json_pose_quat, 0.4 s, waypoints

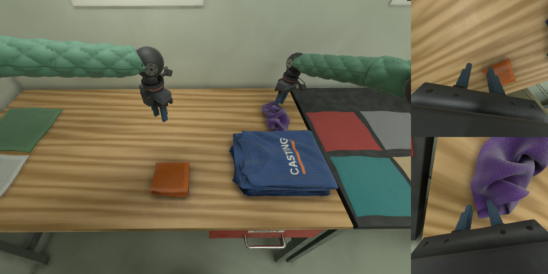R 962 -382 837, -10 13 -99, -60 78 16, 33. L 696 165 992, 0 0 -100, -64 -77 0, 35. Base. Head 0 48. Camera 145 -1 1498, 66 0 -75, 0 -100 0
{"right": {"position": [0.962, -0.382, 0.837], "rotation": [0.025, 0.322, -0.943, -0.075], "gripper": 0.033}, "left": {"position": [0.696, 0.165, 0.992], "rotation": [0.001, -0.940, 0.340, 0.000], "gripper": 0.035}, "base": [0.000, 0.000, 0.000], "head": [-0.002, 0.839]}

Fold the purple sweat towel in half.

{"right": {"position": [0.962, -0.382, 0.822], "rotation": [0.024, 0.320, -0.944, -0.075]}, "left": {"position": [0.697, 0.164, 0.991]}, "base": [0.000, 0.000, -0.001]}
